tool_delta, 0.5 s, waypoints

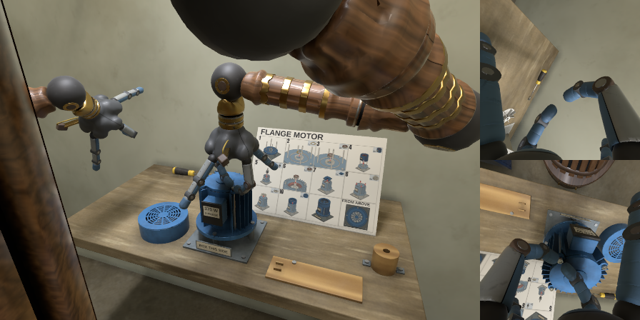R -25 375 689, 0 100 9, -60 -7 80, 14, tips 0 -17 163, 145 0 159, 0 17 163, -145 0 158. L -404 280 939, 5 57 82, -89 -34 29, 24, tips 0 22 163, 144 0 160, 0 -22 163, -146 0 157. Base. Camera 569, -1 39 92, 100 2 0

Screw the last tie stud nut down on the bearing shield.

R500500499490490380499t500500500i501500499m500500499r498500498 L500500499500500500501t500500500i503500497m500500500r500500500 B500500500
